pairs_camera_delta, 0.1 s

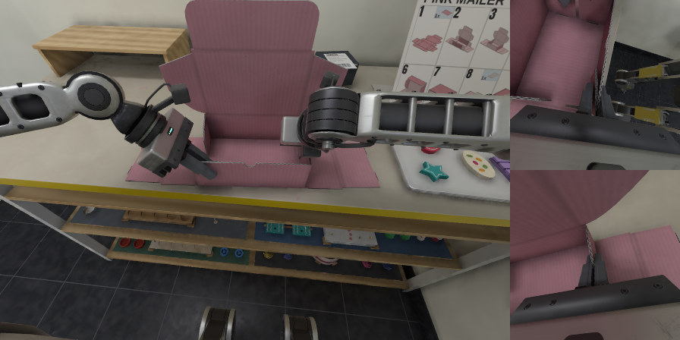R 108 -67 481, 4 2 100, 100 5 -4, 2. L -89 -1 416, 64 51 57, -4 77 -64, 10. Base. Head 5 50. Camera 370, 0 -64 -76

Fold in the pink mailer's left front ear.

R: position x=+0 y=+5 z=+6 rotation rx=-0.7 ry=-0.2 rz=-0.4 grip=-2 | L: position x=-3 y=-5 z=+5 rotation rx=-0.5 ry=+0.3 rz=+0.4 grip=+32 | base forward=+0 left=+0 turn_left=+0.0 | head pan=+0.1 tilt=-0.1
